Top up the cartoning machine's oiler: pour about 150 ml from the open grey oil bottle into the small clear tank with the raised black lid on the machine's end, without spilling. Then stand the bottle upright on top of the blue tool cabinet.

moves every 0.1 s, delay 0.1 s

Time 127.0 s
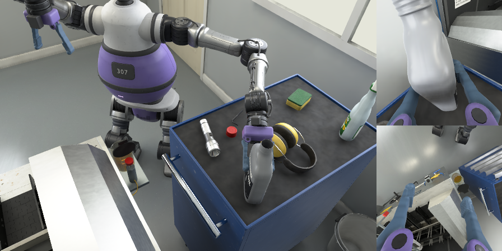C546 R394625456500600500597500476100e349598516 L554671372493535407400500507055e569654503

hold
hold
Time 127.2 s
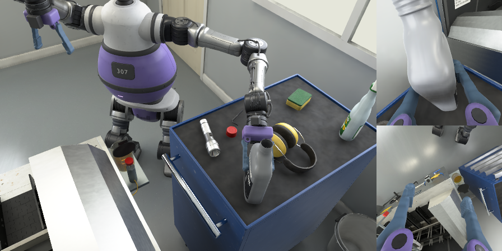C546 R394625456500600500597500476100e349598516 L554671372493535407400500507055e569654503

L499503500501500500540
L499503500501500500540
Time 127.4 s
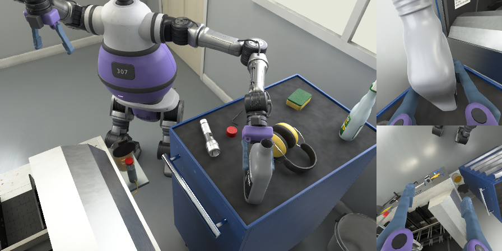C546 R394625456500600500597500476100e349598516 L554671372493535407400500507057e569654503

L499502499501500500540
L500500500501500500523
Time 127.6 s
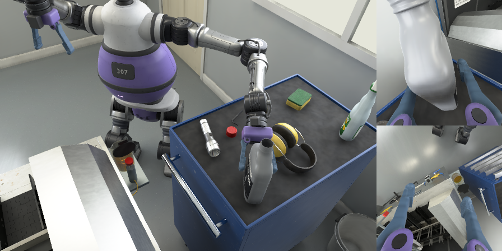C546 R394625456500600500597500476100e349598516 L553672372493536407400500507097e569655503

hold
hold
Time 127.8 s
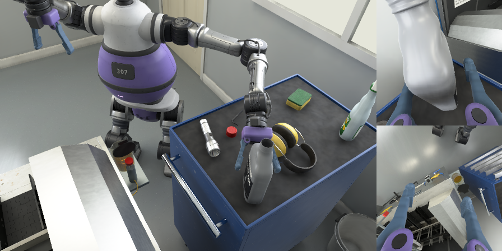C546 R394625456500600500597500476100e349598516 L553672372493536407400500507100e569654503

L500498502
L501494507
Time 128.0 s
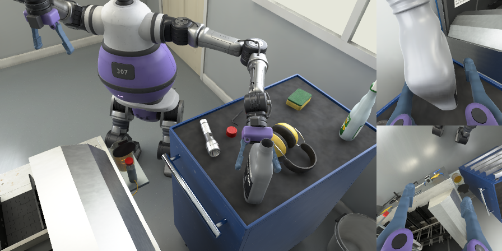C546 R394625456500600500597500476100e349598516 L553672372493536407400500507100e569654503

L501488515
L501482523
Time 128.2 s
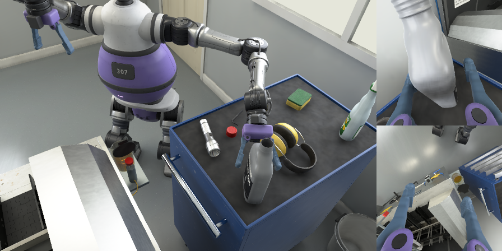C546 R394625456500600500597500476100e349598516 L554669376493536407400500507100e570654506

L502477529
L502475532
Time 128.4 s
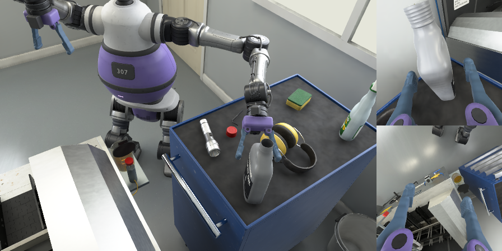C546 R394625456500600500597500476100e349598516 L554664382493536407400500507100e573653512

L502476533
L502475532
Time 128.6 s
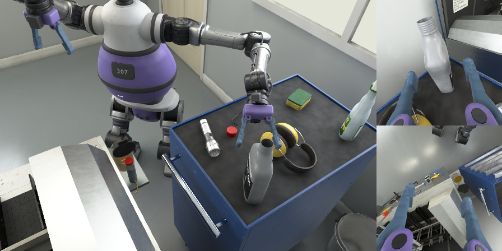C546 R394625456500600500597500476100e349598516 L555659389494536407400500507100e575652518

L502476530
L501479527
